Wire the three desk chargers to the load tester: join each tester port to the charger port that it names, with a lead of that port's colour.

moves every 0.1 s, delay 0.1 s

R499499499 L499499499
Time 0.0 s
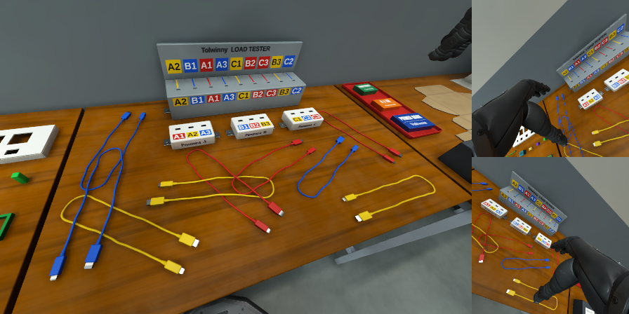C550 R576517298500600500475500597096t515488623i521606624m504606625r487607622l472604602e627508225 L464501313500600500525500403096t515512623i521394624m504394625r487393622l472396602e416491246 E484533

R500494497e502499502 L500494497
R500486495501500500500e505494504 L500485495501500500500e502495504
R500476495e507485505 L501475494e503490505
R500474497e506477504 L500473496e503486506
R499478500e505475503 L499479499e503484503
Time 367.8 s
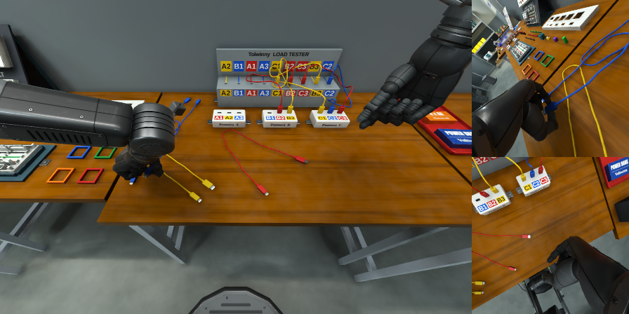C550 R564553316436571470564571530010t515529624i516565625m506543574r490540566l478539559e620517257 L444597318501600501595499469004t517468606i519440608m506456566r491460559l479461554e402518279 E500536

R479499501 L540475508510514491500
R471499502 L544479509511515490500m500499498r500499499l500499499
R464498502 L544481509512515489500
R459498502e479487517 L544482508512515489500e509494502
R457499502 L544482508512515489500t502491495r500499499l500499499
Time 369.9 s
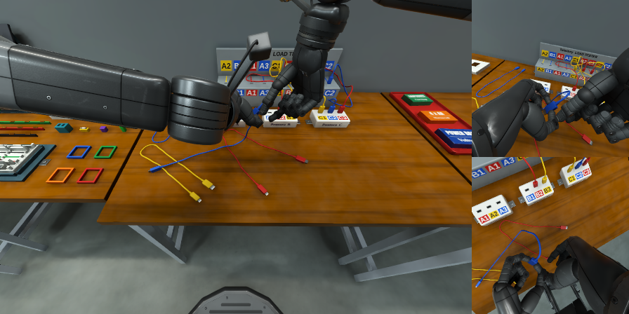C550 R520558327436571470564571530010t515529624i516565625m506543574r490540566l478539559e592510279 L513565333564571529542500409005t518468606i519440608m506455562r490458556l478458551e417515286 E500536

R499499500t500501500i500499500
R495500504499500498500t500504499i500497499 Lt500492496r500499500
R490502509498501496500t500501500i500499500e479497509 Lt500493497i500509495
R488503512t500503499i500497499
R488503511499501497500t501507498i501494498m500500497r500500498l501501498 Lt500494497i501508496
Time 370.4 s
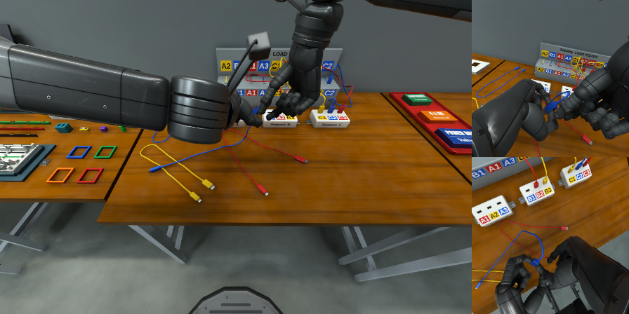C550 R518558329437572469566570529007t515531624i516563625m506543574r490540566l478539559e588510281 L513565334564571529542500409005t518468607i519440608m506455562r490457556l478458551e417515286 E500536

R491504509t501511497i501490497r500500497
R493502507m500500497r500500497l501500497
R496501504m500500497r500500497l501500498
Ri501495499m500500497r500500497l500500498
Rt502504499i501496499m500500497r500500497l500500498
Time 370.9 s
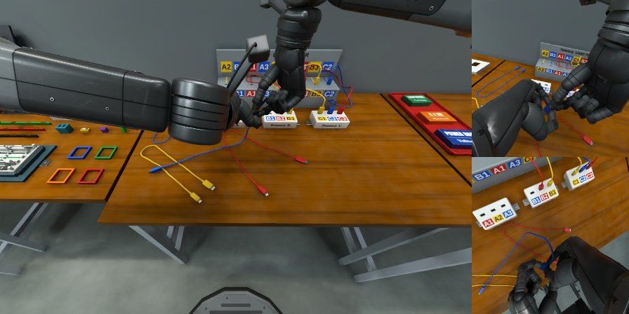C550 R515560334439573469568568527000t514537622i516558623m506543570r490540563l479539556e582510284 L513566334564571529542500409005t518468607i518440608m506455562r490457556l478458551e417515286 E500536

Ri501495499m500500497r500500497l500500498
Rt503505498i501494498m500500497l500501498
Rt502507498m500500497r500501497l500501498 Lt500496498i501506497
Ri500493498m500500497l500501498 Lt500499499i500502499
Ri501493498l500501498 Lt500501500i500499500
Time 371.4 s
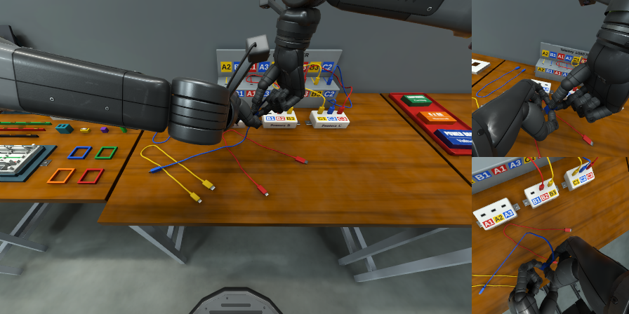C550 R515560334439573469568568527000t515537622i517557624m506544566r490541559l479540553e582510284 L513566334564571529542500409005t518468607i518440608m506455562r490457556l478458551e417515286 E500536

Rm500501498r500501499 Lt500502500i500499500
Rl500501499 Lt500503500i500498500
Rt502507498m500501499r499501499 Lt500503500i500498500
Lt499505500i499494499m500500502r500501501l500501501
Li499494499m500501506r500502504l500500503
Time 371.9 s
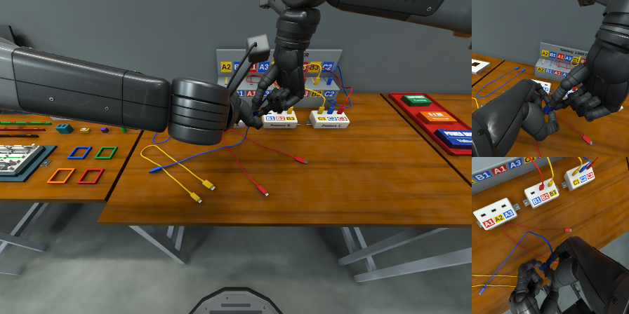C550 R514560334439573469568568527000t515537623i516557624m506545563r490542557l478542551e582510284 L513565334564571529542500409009t518471606i518437609m506455562r490457556l478458551e417515286 E500536

Lm500502507r500501504l500501503
Li500499500m500501507r500501507l501502506
L499499498m500500506l501501503
L494496496r500501505l500500503
L489493494l500500502
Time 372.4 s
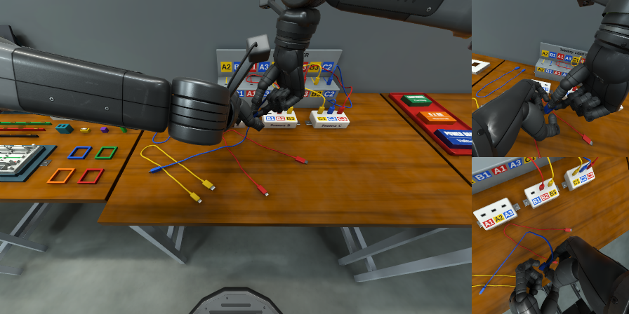C550 R514561334439573469568568527000t515538623i517557624m506545563r489542556l478542551e582510284 L513565334564571529542500409015t517474606i517431608m506457571r490459563l478460557e417515286 E500536

L483493492m500500501
L481497490l501501502e482499490
L482501491
L486503492
L492503495
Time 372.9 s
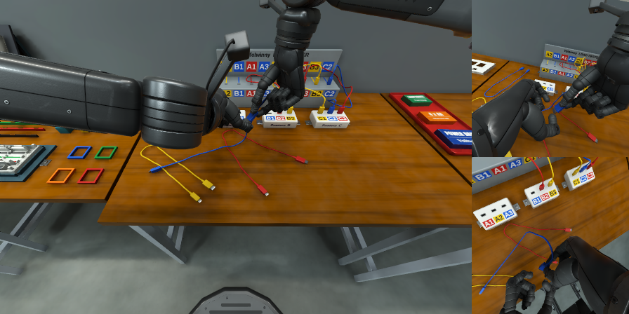C550 R514560334439573469568568527000t515538623i517557624m506545563r489542556l478542551e582510284 L506564330564571529542500409015t517475606i517432608m506457574r490460566l479461559e410514282 E500536

hold
hold
L500499499
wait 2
L489504498499500503500t500499500i500501500
L477509497497500507500t501496499i501504499m500500499r500500499l500500499
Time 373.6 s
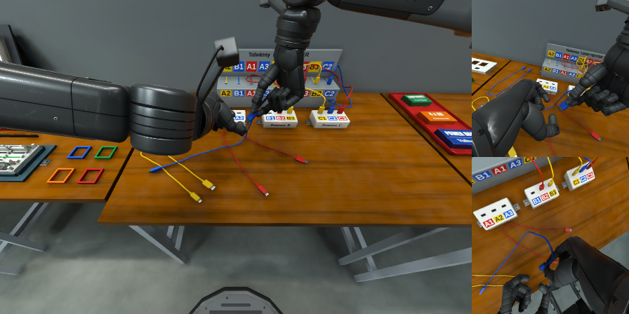C550 R514560334439573469568568527000t515538623i517557624m506545563r489542556l478542551e582510284 L503565329564571529542500409015t517475606i517432608m506457574r490460566l479461559e407515281 E500536

L463515496494499512500t500499500i500501500m500500501r499500500l500501500e481498486
Rt503507498i501492497r500501499 L456519495493499515500t500495498i500504498m500500499r500500499l500500499e480498484
L451522495492499517500t500500501i500501500m500500501r500500501l500500501e479499483
L449523495491499517500t500499500i500503500m500499500r500499500l500499500e478502483
L448523495491499518500t501496499i501506499m500500498r500499498l500499498e481502484
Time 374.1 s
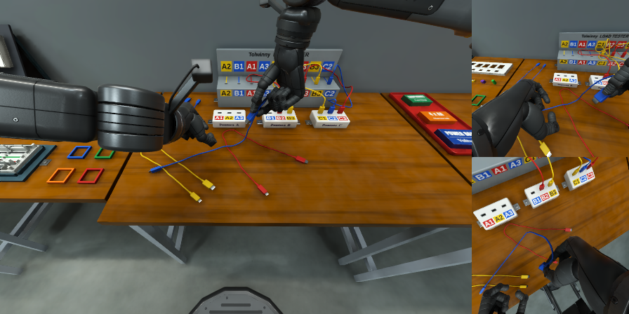C550 R514560334439573469568568527000t517537623i516557624m506545563r490543556l478542551e582510284 L484574328547586522543500410010t517471606i518435607m506457574r490460566l479461559e399515275 E500536

L450523495492499517500t500501500i500499501m500500501r500500501l501500500e483504486
L453523495493499517500m500500501r500500501l500501501e486505489
L455523495493499516500t500503501l500500501e488506491
L459522495493499514500l500500501e491506493
L462522496493499513500e490512496
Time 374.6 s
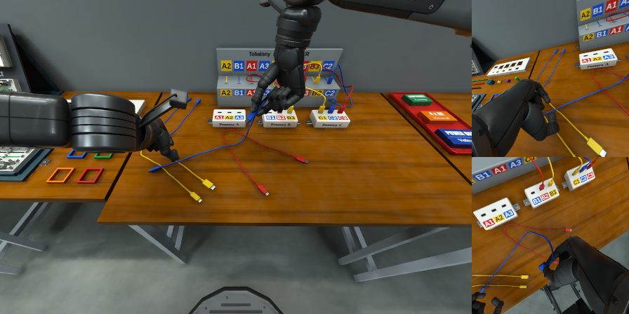C550 R515560334439573469568568527000t517537623i516557624m506545563r490543556l478542551e582510284 L460586325522597510544500410011t517472606i518434608m506456574r490460566l478461559e391517268 E500536

L464522497494499513500e487519498
Rt500507498 L467522497494499512500
L473518497496499510500e492517500
L480513497497499507500e492515499
L488507498498500505500e496512501
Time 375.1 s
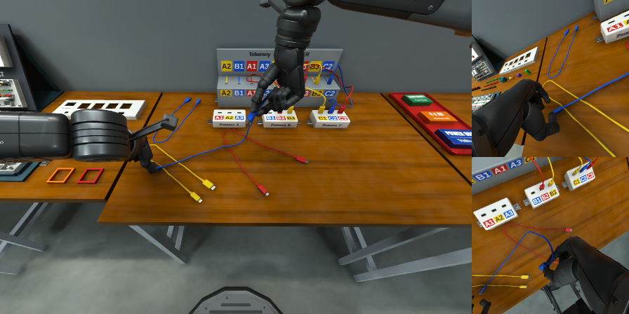C550 R515560334439573469568568527000t516537623i516557624m506545563r490543556l478542551e582510284 L443597324503600502546500411011t518472606i518434608m506456574r490459566l479461560e385524267 E500536

L494502499
hold
hold
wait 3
L502498499
hold
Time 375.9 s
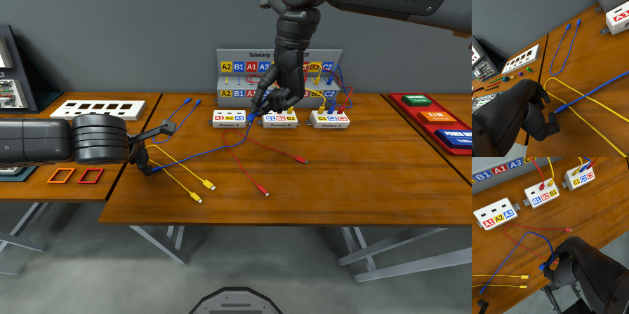C550 R515560334439573469568568527000t516537623i516557624m506545563r490543556l478542551e582510284 L441598324500600500545500411011t518472606i518434608m506456574r490459566l479461560e384527266 E500536

hold
hold
L502507500
L503516500500501500500
L502520499
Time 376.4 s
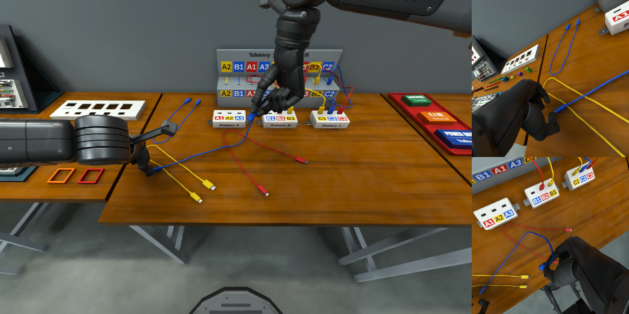C550 R514560334439573469568568527000t516537623i516557624m506545563r490543556l478542551e582511284 L441600324500600500545500411011t518472606i518434608m506456574r490459566l479461560e384528267 E500536

L501517499
L501514499501500501500
L501511499
L501507499
hold
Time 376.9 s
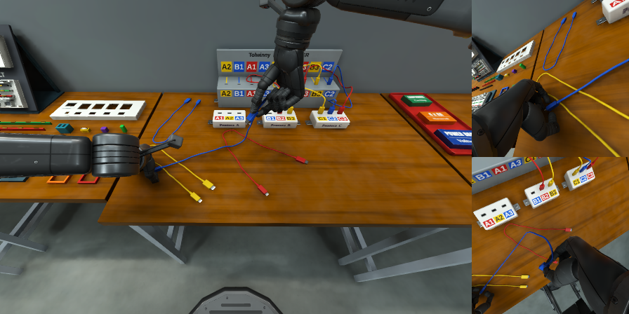C550 R514560334439573469568568527000t516537623i516557624m506545563r490543556l478542551e582510284 L441608324500600501545501411011t518472606i518434608m506456574r490459566l479461560e385532270 E500536

hold
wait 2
Lt500495500i500505500
hold
hold
Li501504500
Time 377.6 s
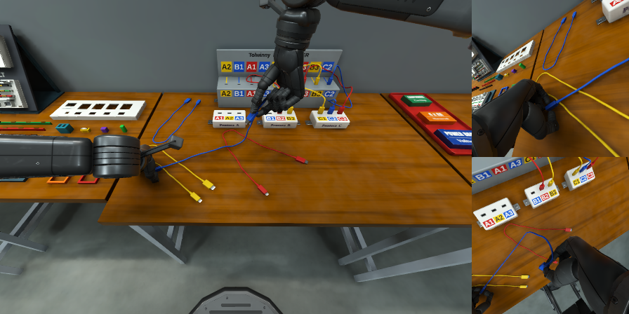C550 R515560334439573469568568527000t516537623i516557624m506545563r490543556l478542551e582511284 L442608324500600501545501411005t518468606i518438607m506456574r490459566l479461560e385532270 E500536

Lt500499500i501504500
Lt500498500i500504500
Lt500497500i500504500
Lt500497500i500504501
Lt500497500i500504501
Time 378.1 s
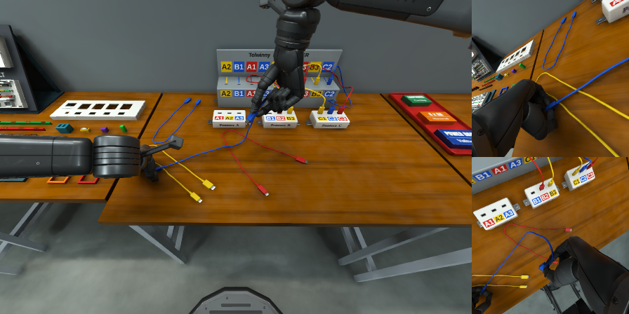C550 R514560334439573469568568527000t516537623i516557624m506545563r490543556l478542551e582511284 L442608324500600501545501411000t518465606i519443607m506456574r490459566l479461560e385532270 E500536

Lt500499499i500501499r500500499l500500499
Lt501495497i501505497m500500497r500500497l500500497
Lt501492494i502508494l501500497
L500497498t501492495m500500497r500500497
L501492498t501491496i502509496m500500497r500500497l501499498e500495499
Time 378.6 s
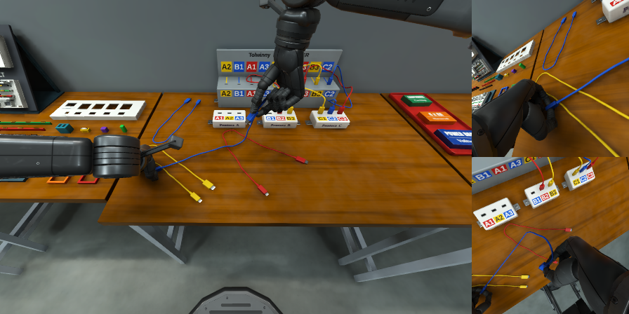C550 R514560334439573469568568527000t516537623i516557624m506545563r490543556l478542551e582511284 L441608324500600501545501411000t518464605i519444607m506456572r490460564l479461557e385532270 E500536

L501485499m500500497l500500498e500490496
L501479500m500500497r500500497l500500498
R502497499502498499500 L503470500500500499500i500509495m500500497r500500497l500500498
R502493500504494497500 L506459500501500497500
R503489499507490494500 L514452500503500493500t501490495m500500497r500499497l500499498e498484489
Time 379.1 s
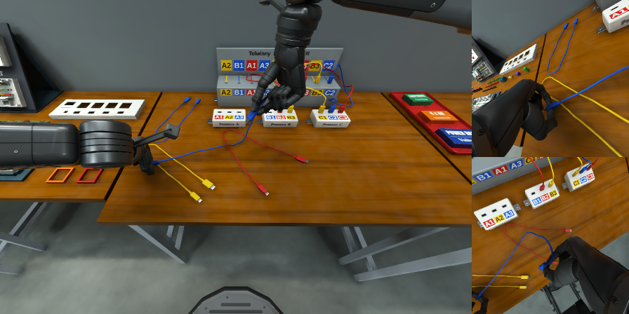C550 R515559333440574469568567529000t516537623i516557624m506545563r490543556l478542551e582510284 L442598323500600501545500410000t517464606i519444608m506456567r490460559l479460554e385528268 E500536

R504486498509488492500 L525451502506501488500e500484491
R505485498511487491500 L534451504508501484500m500500497l500499498
R506486499511486491500 L539453504509501482500m500499498r499499499
R505485499511485491500 L539453504509501481500
R505484499511485491500 L540453504509501480500e505491500
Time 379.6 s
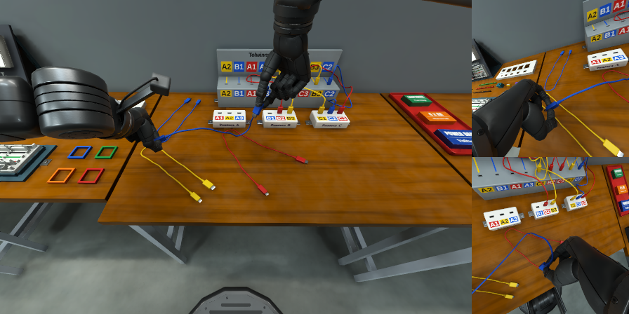C550 R517554334457585471568552553000t516537623i516557624m506545563r490543556l478542551e580505282 L456576326523597511544500410000t517464606i519444608m506456563r490458557l478459552e385522264 E500536

R505484498512486491500 L540452504510501480500r500499499l500499499e506489500
R505485498512486491500e500487489 L540453504510501481500
R505485497511486491500e501488489 L539455504509501482500
R505485497511486491500e502488489 L538456505509501482500
R505485498511486491500e504490489 L534462504508500483500
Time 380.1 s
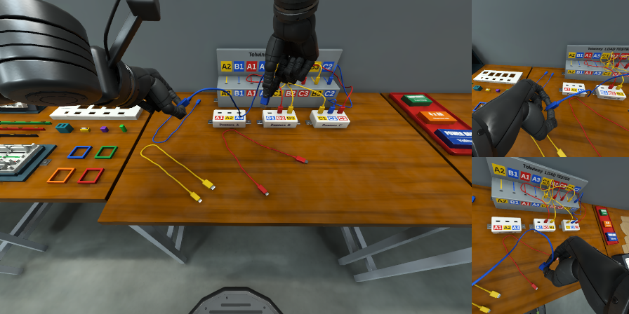C550 R520548334477595480558530576000t516537623i516557624m506545563r490543556l478542551e580499277 L476554329551582524543500409000t517464606i519444608m506455563r490457556l478458551e388517265 E500536

R505485498511486491500 L527469503507500486500
R505486497511486491500 L518480501504500491500
R505486497511486492500 L508489500
R505487497510488493500
R504489498508490494500
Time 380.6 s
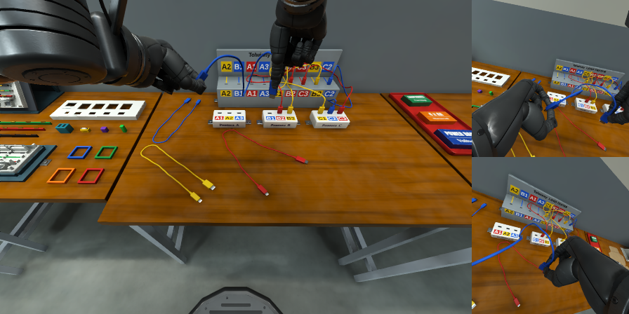C550 R523542334494600494541507591000t516537623i516557624m506545563r490543556l478542551e582495272 L486543330564571530542500409000t517464606i519444608m506455563r490457556l478458551e391514267 E500536

R502493498505493496500
R502496499
R501498499501499499500
R501499499 L501499499
hold
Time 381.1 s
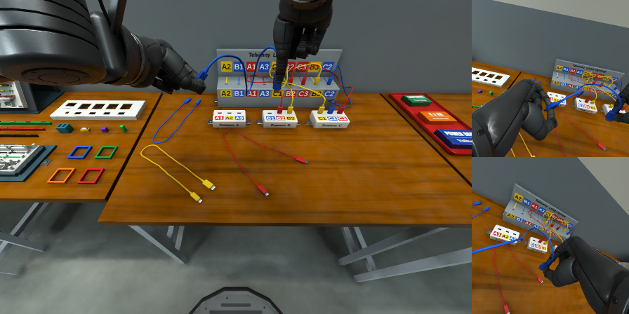C550 R524539334500600500534500594000t516537623i516557624m506545563r490543556l478542551e584494269 L486543330564571530542500409000t517464606i519444608m506455563r490457556l478458551e391514267 E500536

hold
B504500500
B515500500
B530500500
B542500500
